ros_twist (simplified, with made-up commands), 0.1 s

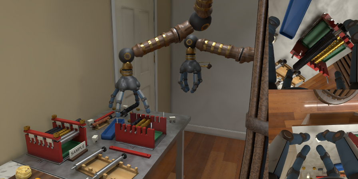R 464 -76 981, 0 -1 -100, 32 95 -1, 31, tips 0 -25 178, 26 0 179, 0 26 178, -26 0 179. L 534 325 928, 0 0 -100, 47 -88 0, 195, tips 0 107 179, 115 0 177, 0 -107 180, -116 0 177. Base. Camera -462 944 1309, 81 -54 -23, -56 -83 -3

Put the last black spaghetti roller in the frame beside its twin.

right_twist: {linear: {x: 0.000, y: -0.004, z: 0.000}, angular: {x: 0.00, y: 0.00, z: 0.00}}
right_gripper: {position: 0.031}
right_thumb: {thumb_x: 0.000, thumb_y: 0.000, thumb_z: 0.000}
right_index: {index_x: 0.000, index_y: 0.000, index_z: 0.000}
right_middle: {middle_x: 0.000, middle_y: 0.000, middle_z: 0.000}
right_ring: {ring_x: 0.000, ring_y: 0.000, ring_z: 0.000}
left_twist: {linear: {x: 0.012, y: -0.025, z: -0.121}, angular: {x: 0.00, y: 0.00, z: 0.00}}
left_gripper: {position: 0.180}
left_thumb: {thumb_x: 0.000, thumb_y: 0.000, thumb_z: 0.000}
left_index: {index_x: 0.000, index_y: 0.000, index_z: 0.000}
left_middle: {middle_x: 0.000, middle_y: 0.000, middle_z: 0.000}
left_ring: {ring_x: 0.000, ring_y: 0.000, ring_z: 0.000}
cmd_vel: {linear: {x: 0.000, y: 0.000}, angular: {z: 0.00}}
